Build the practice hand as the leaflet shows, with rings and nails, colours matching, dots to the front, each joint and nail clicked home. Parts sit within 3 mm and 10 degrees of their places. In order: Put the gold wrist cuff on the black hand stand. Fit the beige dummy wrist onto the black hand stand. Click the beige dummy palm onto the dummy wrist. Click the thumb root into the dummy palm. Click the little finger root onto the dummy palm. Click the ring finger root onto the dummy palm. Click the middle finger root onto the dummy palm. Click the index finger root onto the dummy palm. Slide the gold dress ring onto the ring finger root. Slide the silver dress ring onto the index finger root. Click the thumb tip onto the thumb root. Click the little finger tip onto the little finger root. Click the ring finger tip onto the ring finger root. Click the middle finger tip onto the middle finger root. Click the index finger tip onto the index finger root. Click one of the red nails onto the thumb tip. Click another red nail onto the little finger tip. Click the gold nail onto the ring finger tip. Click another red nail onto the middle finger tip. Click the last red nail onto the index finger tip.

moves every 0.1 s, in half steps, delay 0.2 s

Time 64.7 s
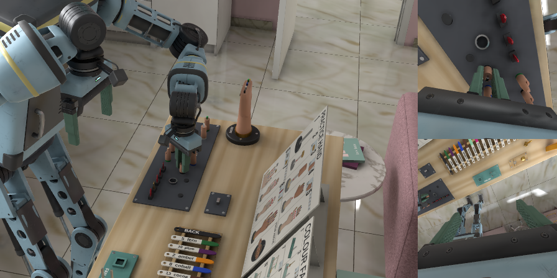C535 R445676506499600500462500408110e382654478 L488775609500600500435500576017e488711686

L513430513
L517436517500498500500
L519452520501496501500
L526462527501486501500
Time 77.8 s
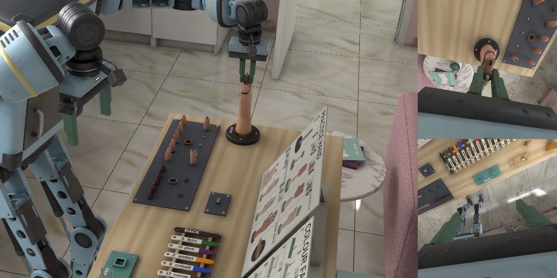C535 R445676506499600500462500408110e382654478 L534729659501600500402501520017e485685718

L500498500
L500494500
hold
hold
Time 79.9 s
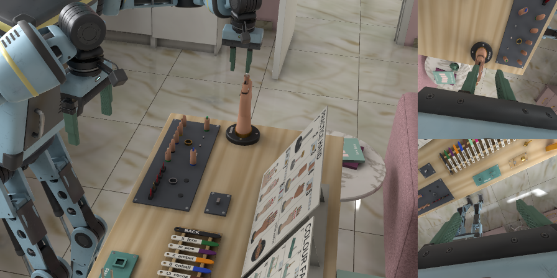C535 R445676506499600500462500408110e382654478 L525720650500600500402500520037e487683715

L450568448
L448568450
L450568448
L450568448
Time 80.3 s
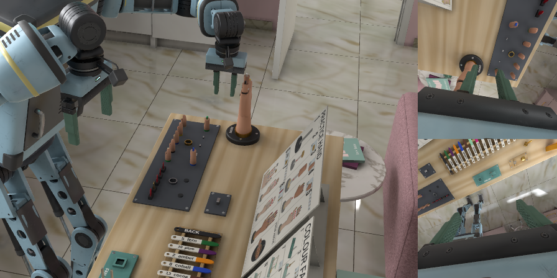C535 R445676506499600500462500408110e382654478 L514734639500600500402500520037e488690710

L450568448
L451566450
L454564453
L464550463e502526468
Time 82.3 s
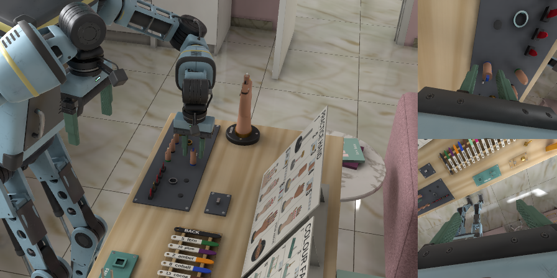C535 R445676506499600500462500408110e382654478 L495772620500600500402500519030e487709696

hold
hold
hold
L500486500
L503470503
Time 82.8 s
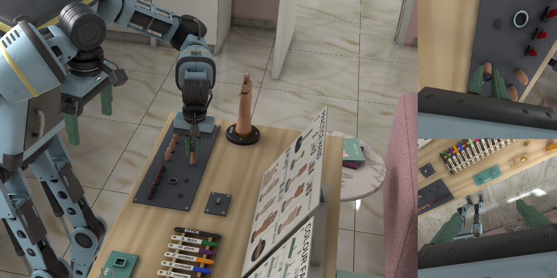C535 R445676506499600500462500408110e382655478 L495772620500600500402500519017e487709696

L513454513
L522440526
L535430539
L542426549
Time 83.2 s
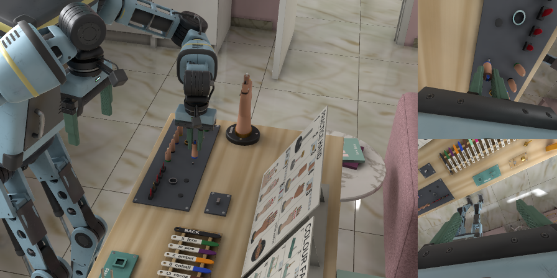C535 R445676506499600500462500408110e382655478 L498762623500600500402500519017e488705699

L544422552
L544424552e498450538
L544424552
L544424552
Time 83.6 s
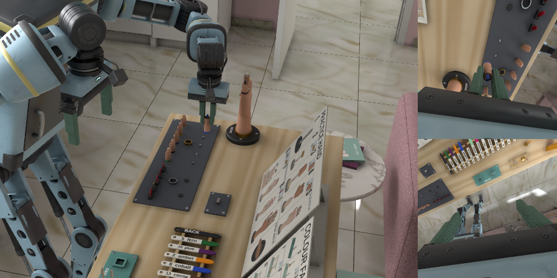C535 R445676506499600500462500408110e382654478 L507745634500600500402500519016e488695708

L546426550
L547422552
L544424552
L544422552
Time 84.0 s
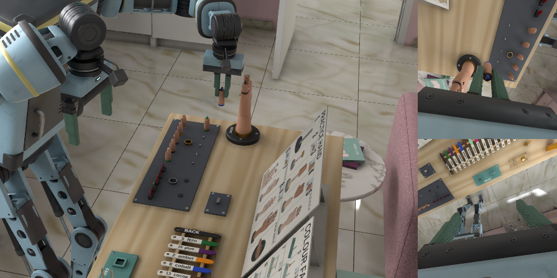C535 R445676506499600500462500408110e382654478 L517728645500600500402500519016e487686715

L544424552
L546426550e498458510
L544438549e498454510
L543454550e497468508
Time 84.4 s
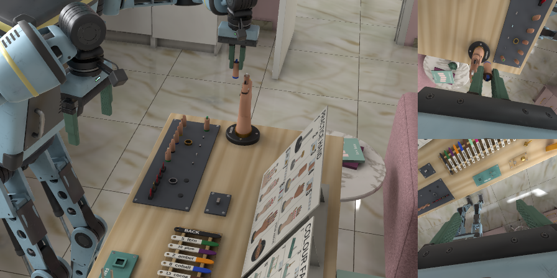C535 R445676506499600500462500408110e382654478 L527711656499600500402500519016e486678718

L533500537
L522542523
L511570511
L504574504
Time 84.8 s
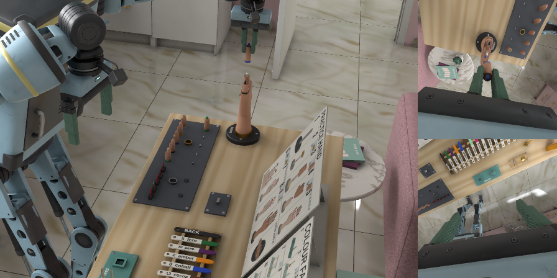C535 R445676506499600500462500408110e382655478 L534710665499600500402499519016e485676720

L500560500
L499538499
L499518499
hold
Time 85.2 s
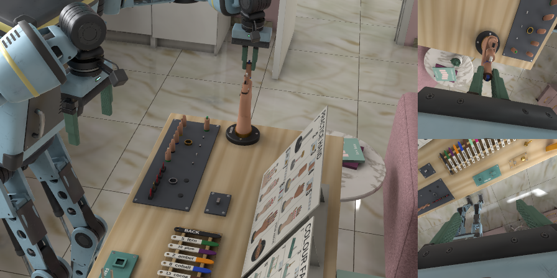C535 R445676506499600500462500408110e382655478 L535723665500600500402500519016e484680721

hold
L500508500500502500500
L500514500
L499516501
L500512500
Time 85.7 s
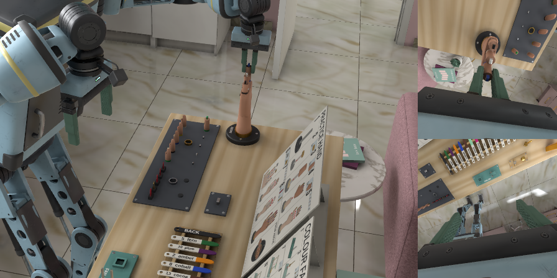C535 R445676506499600500462500408110e382655478 L535725665500600500402500520016e483681721

L500508500
hold
hold
hold
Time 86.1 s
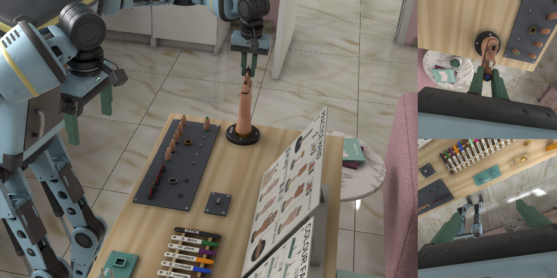C535 R445676506499600500462500408110e382655478 L535727665500600500402500520016e483682721

L500508500
L500516500
L500520500
L500528500500500503500
hold
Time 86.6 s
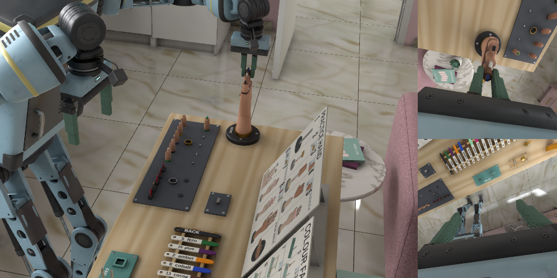C535 R445676506499600500462500408110e382654478 L535728665500600500402500520016e483682722

hold
hold
hold
L500512500
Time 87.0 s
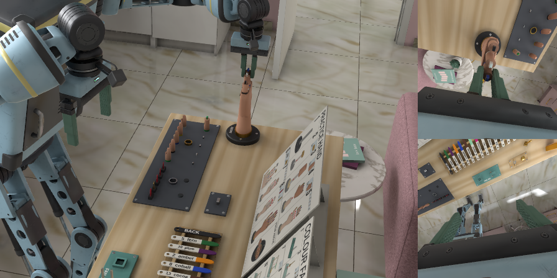C535 R445676506499600500462500408110e382655478 L535728665500600500402500519016e483682721

L500498500
L500494500
hold
hold
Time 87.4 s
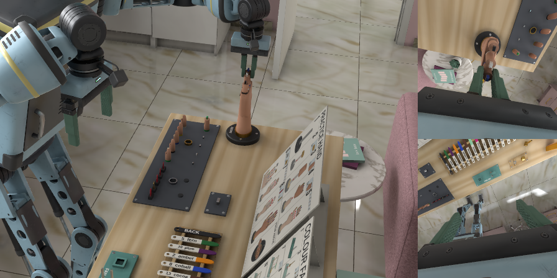C535 R446676506499600500462500408110e382655478 L535728665499600500402499520016e483682721

hold
L500494500501500501517
hold
hold
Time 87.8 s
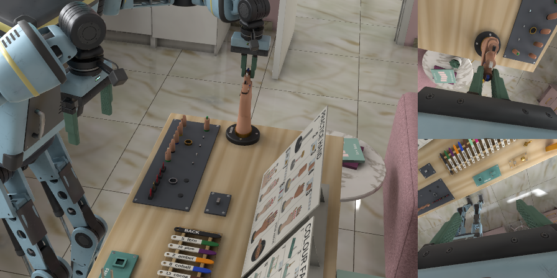C535 R445675506499600500462500408110e382654478 L535727665500600500402500519023e483682721

hold
hold
hold
hold
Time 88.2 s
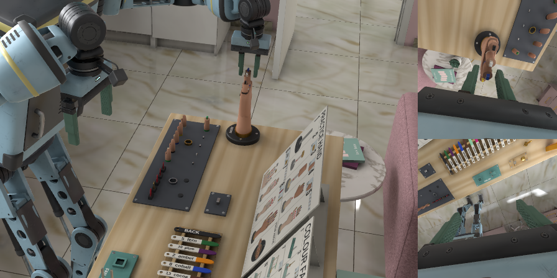C535 R445676506499600500462500408110e382654478 L535727665499600501402499519033e483682721

L500474500e501484501
L497448500
L483436503
L466446502500502500503
L448490503
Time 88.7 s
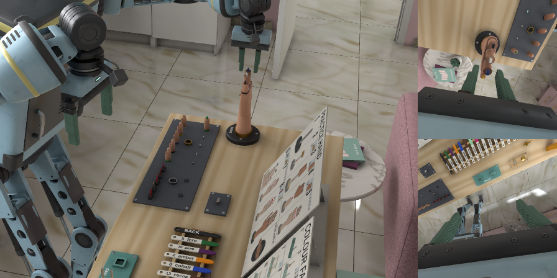C535 R445676506499600500462500408110e382655478 L534720665499600500402499519033e484678722

L432536505500500500500
L428562506
L429572505
L433580503
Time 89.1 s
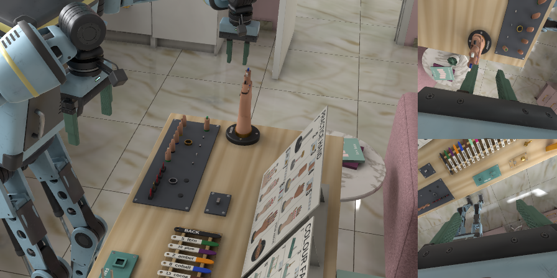C535 R445676506499600500462500408110e382655478 L522720666500600501402500520036e478679729

L442582503
L458582502
L472584502
L483584500
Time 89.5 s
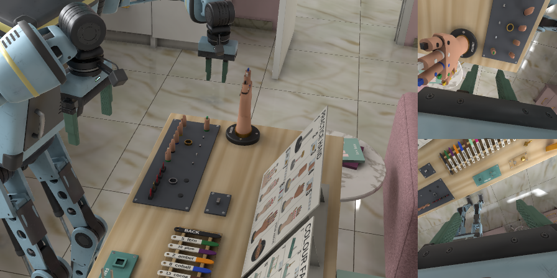C535 R445676506499600500462500408110e382655478 L508738667500600501402500520036e472683735

L492582500e499516499
L497572500
L500554500499500499500
L499532501
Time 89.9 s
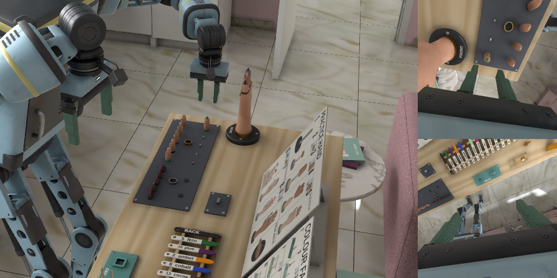C535 R445676506499600500462500408110e382654478 L505756667499600501402499520036e471687734

L500510500
hold
hold
L500518500
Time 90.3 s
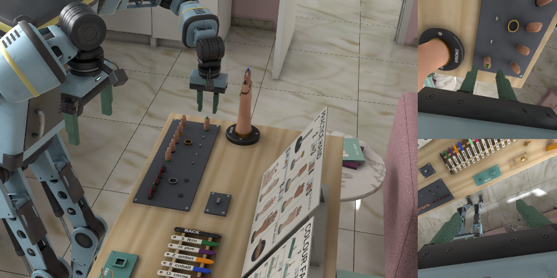C535 R445676506499600500462500408110e382655478 L505761667500600500402500520036e471688734

L500536500
L500544500
L500542500
L500536500
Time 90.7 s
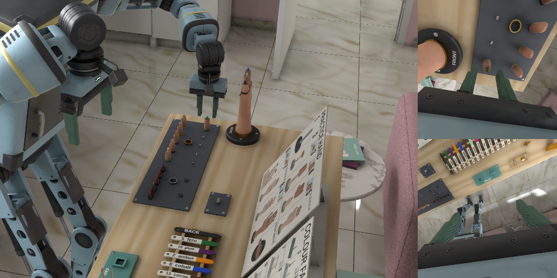C535 R445676506499600500462500408110e382655478 L505768667500600500402500520036e472691733

L500524500
hold
L500502500
L500500500500498500464
